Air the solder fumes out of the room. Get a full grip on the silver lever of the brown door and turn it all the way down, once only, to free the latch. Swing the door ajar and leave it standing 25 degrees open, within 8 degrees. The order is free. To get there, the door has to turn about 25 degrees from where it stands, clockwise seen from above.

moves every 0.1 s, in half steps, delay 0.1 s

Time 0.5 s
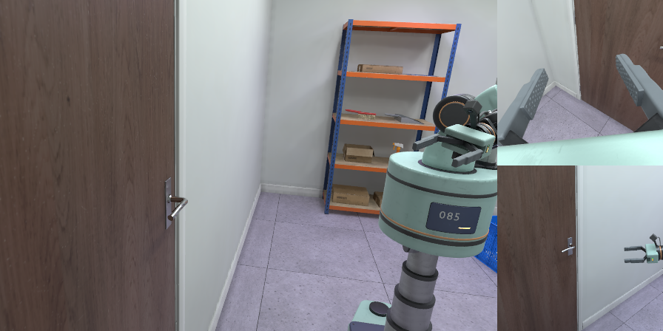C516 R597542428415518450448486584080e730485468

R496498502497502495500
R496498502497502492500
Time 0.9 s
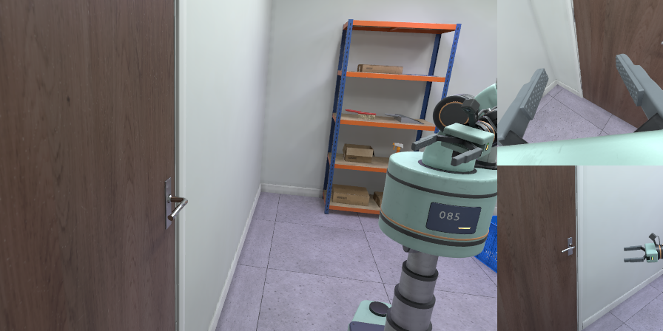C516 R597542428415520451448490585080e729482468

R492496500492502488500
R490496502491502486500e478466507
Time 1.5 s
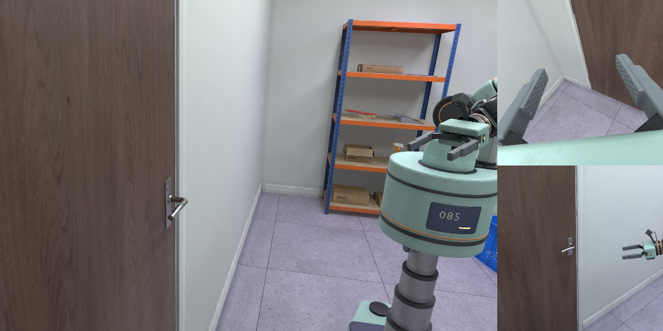C516 R594541429417528451451504587080e722472471

R485492505488506481500
R486490506487506478500e455446527
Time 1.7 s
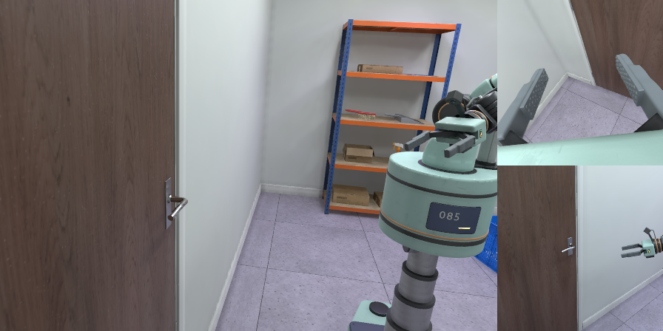C516 R593540429418531451452511587080e718467473

R485490508486506477500e452446529
R481488510486506477500e445442534
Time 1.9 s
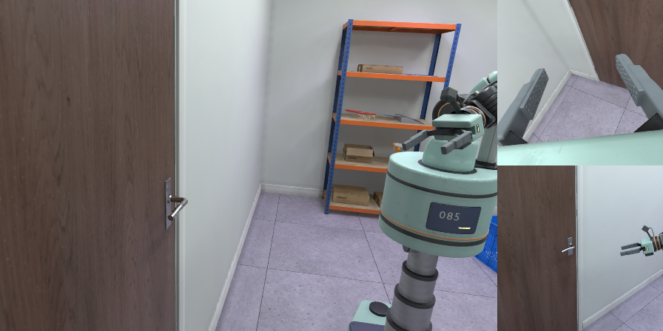C516 R591539429420535452455518588080e714462475

R479488511485506475500e441442539
R479486511485506475500
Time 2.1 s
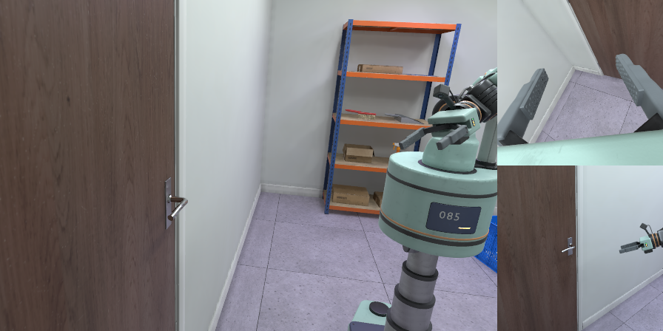C516 R589538430421538452459525587080e709457478

R479486514483506474500
R477484517482508475500
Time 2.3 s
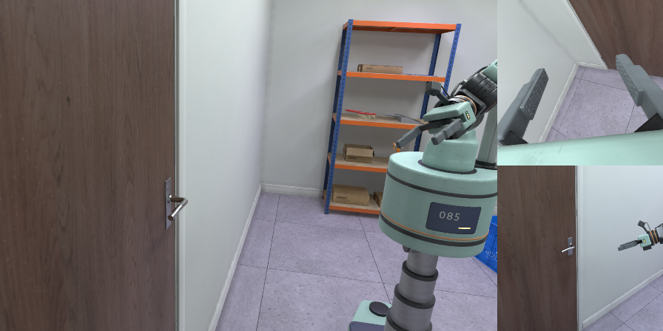C516 R588537431424542451463533587080e703451482

R474484520482508475500e433450553
R474484520482508475500e434454556
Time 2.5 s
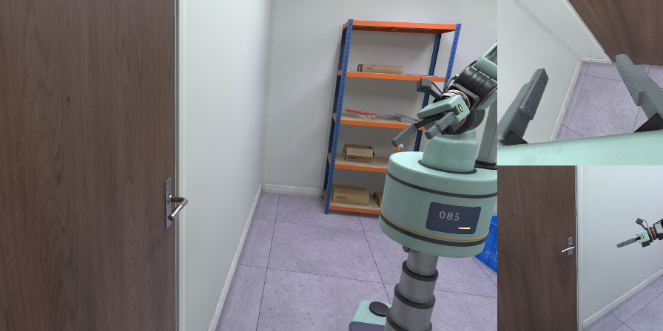C516 R585535433426546450468541585080e696445487

R473484521482508473500e427456563
R470484524480508471500e423458571
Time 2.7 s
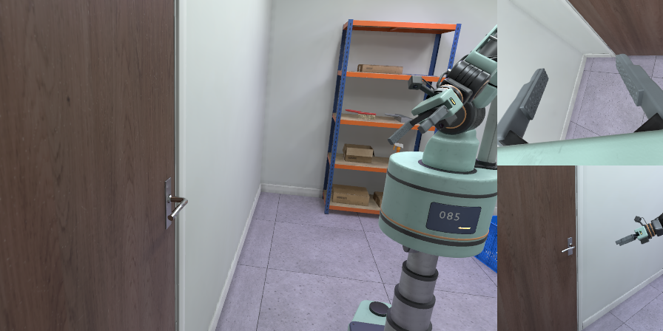C516 R583534435429549449474549583080e690441493

R469484529479508473500
R469482529479508473500
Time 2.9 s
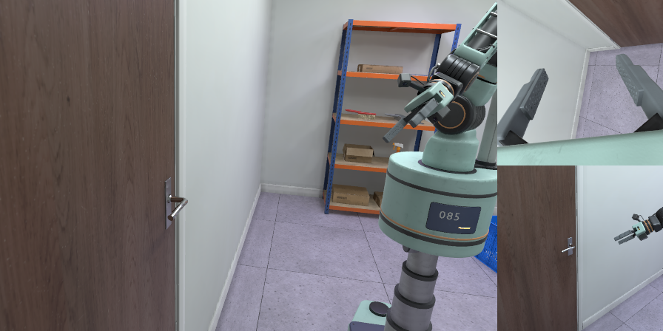C516 R580533437432552448481556580080e683437499

R469480529479510473500e427474585
R469476526479510470500e431480586
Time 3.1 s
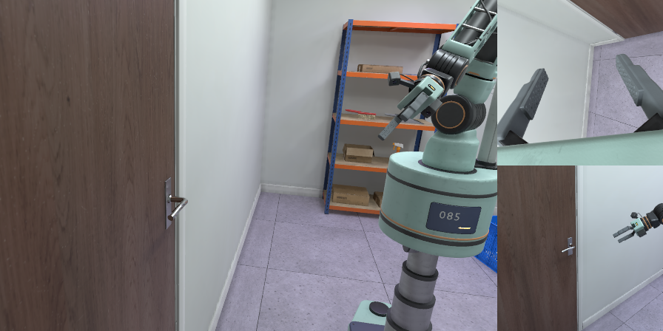C516 R577531440435554446489563577080e675433507

R469476523478512464500e432486587
R464480522480514463500e427492585
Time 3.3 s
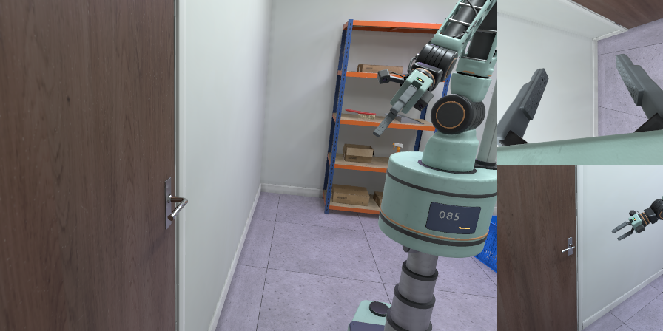C516 R574529442439556444498569572080e669431515

R455490527485518463500e425500575
R449504530490522464500e423504562
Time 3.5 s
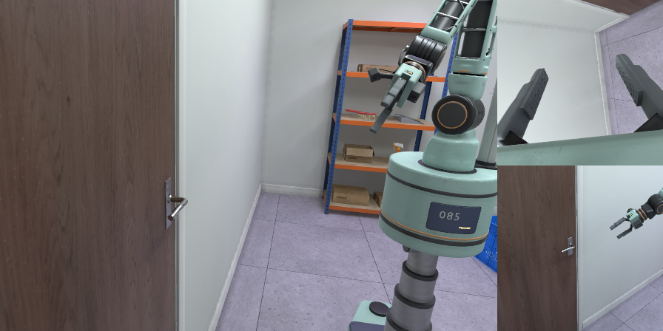C516 R571527444444560443511573567080e662430524

R445518534494524465500
R438534542497528468500
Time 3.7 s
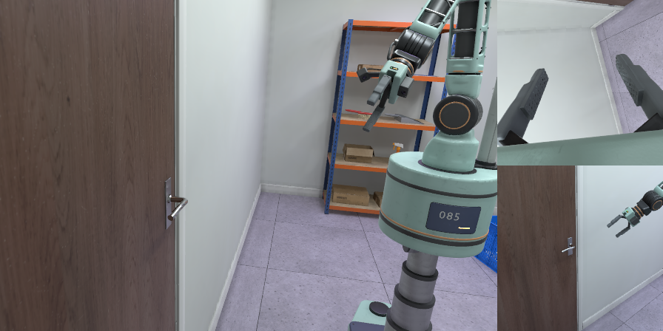C516 R566528447447565446524573564080e655431530

R433548547503530470500e414520527
R430560550506534473500e413524516
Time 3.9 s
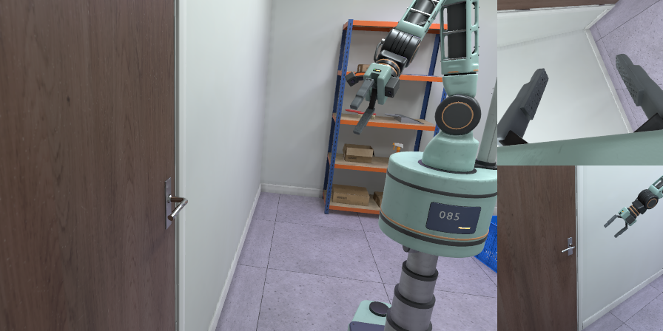C516 R559531451449570450538570560080e646432534

R428568553510536477500e408528509
R425576559512538481500e411532498
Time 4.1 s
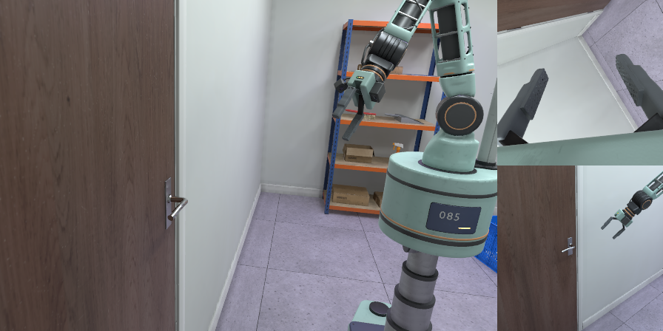C516 R553537456451576457550565557080e638434536

R425584562515538486500e413536486
R425588562516538491500e417540476
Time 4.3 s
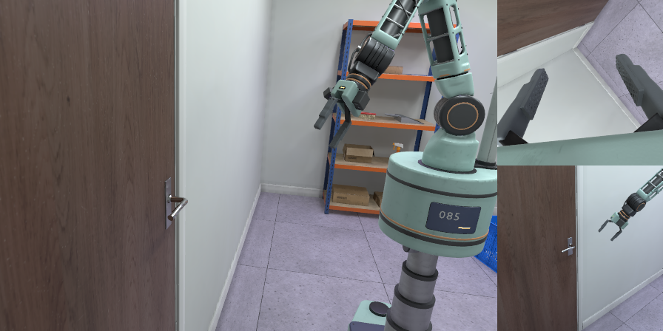C516 R546545462451580466561559553080e629437537

R427586561520538496500e420542466
R427584561521538500500
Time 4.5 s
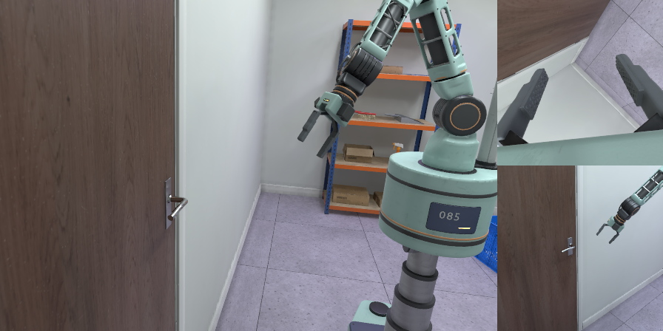C516 R539554468450583477569554548080e620441535

R430580560523536504500
R432576557523532510500
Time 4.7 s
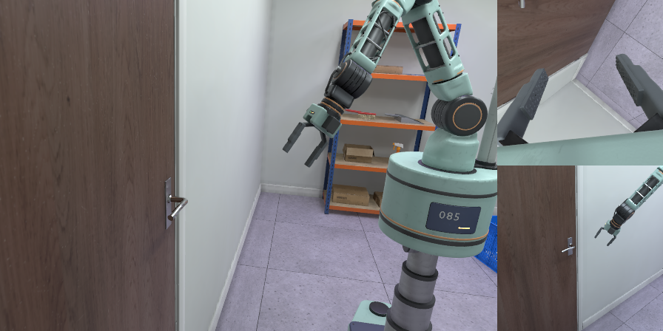C516 R532562473448585489574551543080e613446531

R433568553522530514500e443548444
R436558547521526519500e451548437
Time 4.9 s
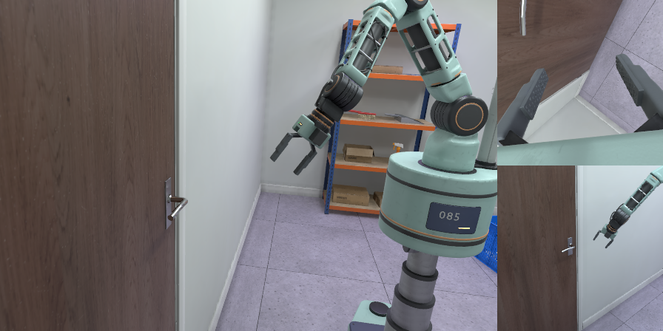C516 R525569479445583501577550539080e606450527

R438548542520522523500e458548436
R441540536518518527500e463548437
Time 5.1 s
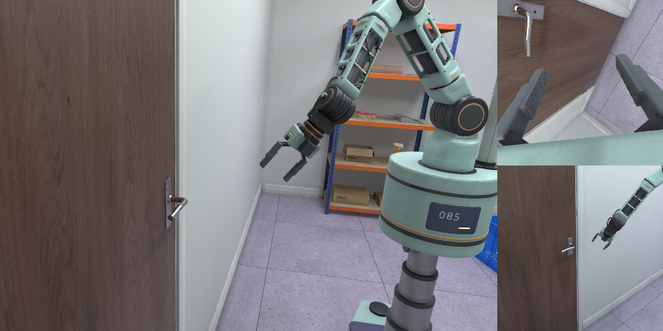C516 R519575483440579512577553536080e601455521

R442530529517516529500e467548435
R443522521516512530500e474546436
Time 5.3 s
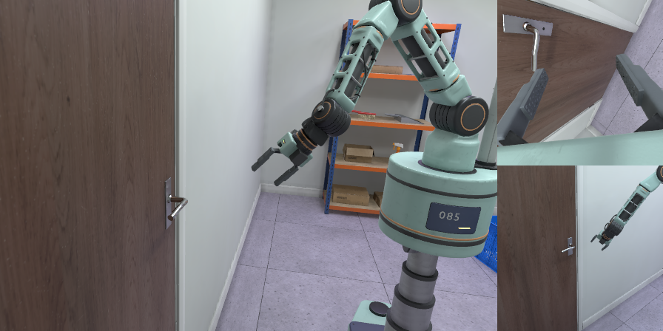C516 R513579487434573520574557535080e597460515

R448514513513508530500e478544437
R454508507512504532500e484542440
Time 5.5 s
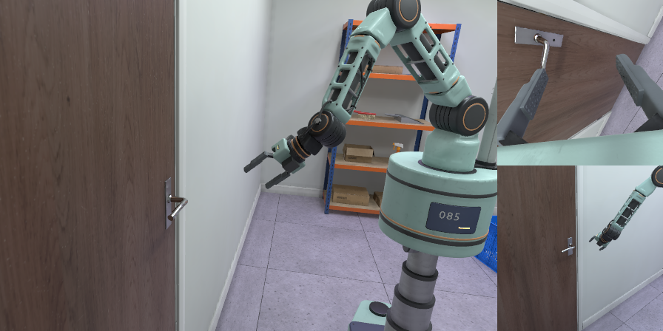C516 R507581489428565526570562536080e595464509

R456500501510502531500e488540444
R460498494509500529500e493538448
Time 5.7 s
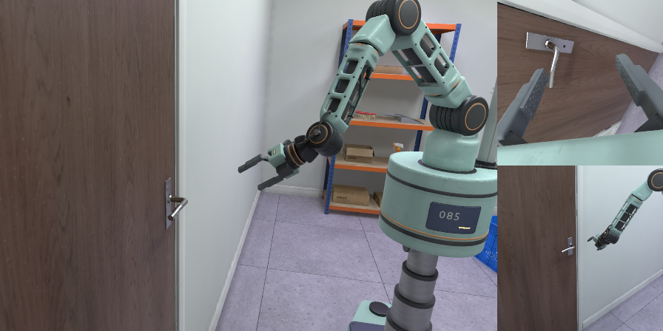C516 R503581489422556529563568537080e593468503

R464494489506496527500e495536452
R470494486504494525500e496532456
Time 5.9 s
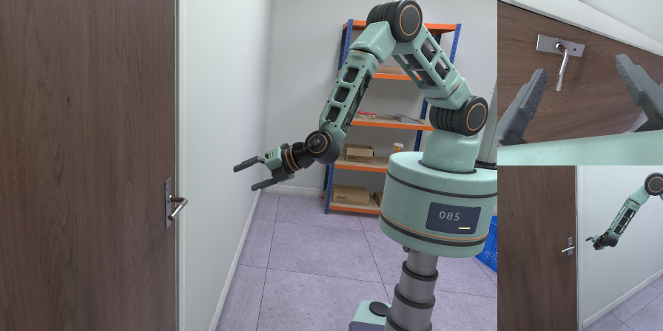C516 R499581488418548530557572539080e592472498

R474492484504494522500e498528460
R478490483504494520500e500526465
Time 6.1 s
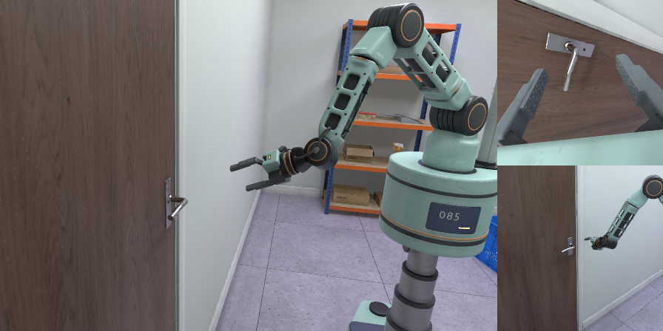C516 R496581487413541529550576541080e592475494

R481492483504494517500e501522469
R485492487502494515500e501520474
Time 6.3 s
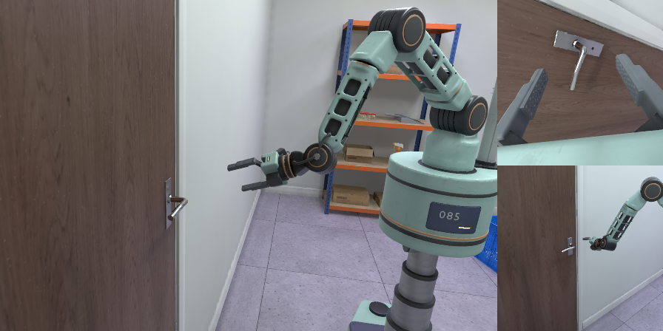C516 R494580485411535528544579543080e592477491

R489492488502496513500e502516480
R492494490500496508500e502512486
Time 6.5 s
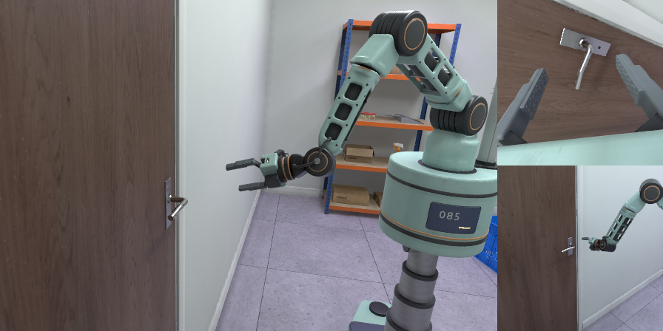C516 R493579484408530526539580545080e592479488

R495496493500498506500
R497498497
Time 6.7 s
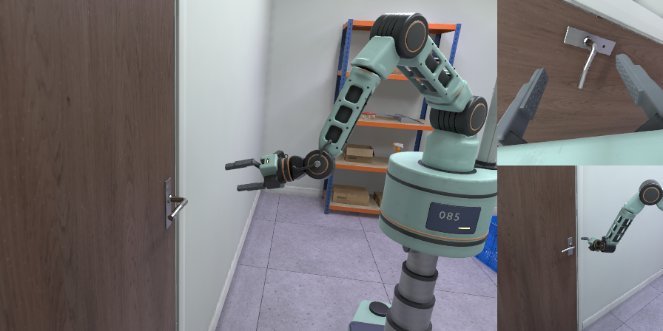C516 R492579483407528525537581545080e592481487

hold
hold
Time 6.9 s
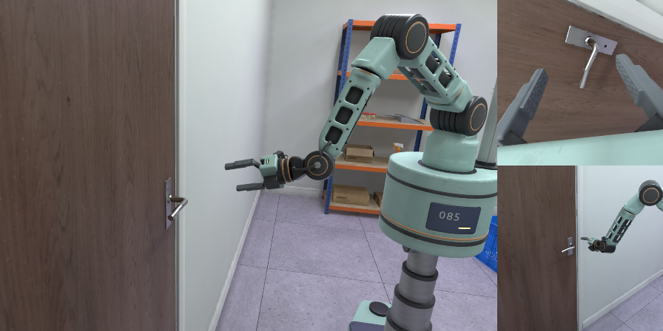C516 R492579483407527525536581545080e592481486

hold
hold
